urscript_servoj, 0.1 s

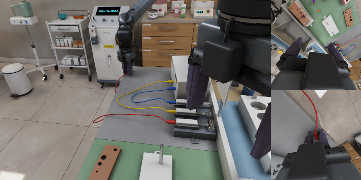R joints -43 29 4 105 -42 -52 37, 139 -362 18, 0 0 -100, 28 -96 0, 27. L joints 120 72 -131 118 -75 3 133, 388 402 359, 0 0 -100, 0 -100 0, 94. Torso joints 706. Base. Camera 584 513 540, -41 -73 -55, -86 51 -4
servoj([-0.7432, 0.5130, 0.0705, 1.8298, -0.7263, -0.9054, 0.6378]) # right
rq_move(183) # right
servoj([2.1022, 1.2491, -2.2869, 2.0517, -1.3142, 0.0484, 2.3215]) # left
rq_move(0) # left
set_torso([0.706])
set_base([0.000, 0.000, 0.0000])

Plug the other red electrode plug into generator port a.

servoj([-0.7420, 0.5126, 0.0639, 1.8201, -0.7086, -0.8969, 0.6271]) # right
set_base([0.000, 0.000, -0.0001])
